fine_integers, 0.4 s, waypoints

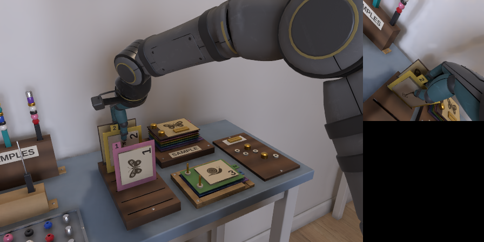R 606 70 114, 3 -1 -100, 100 -9 3, 3, tips 13 32 104, 17 47 105, 3 47 105. Base. Camera 48 268 399, 77 -50 -40, -55 -84 -2
60590,7013,11388,22982,21103,244,254,1282,3171,10426,1726,4668,10509,342,4701,10524,0,0,0

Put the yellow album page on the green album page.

59748,3625,15857,22978,21098,257,0,1380,4323,9988,1747,3945,10218,369,4407,10423,-1,5,0
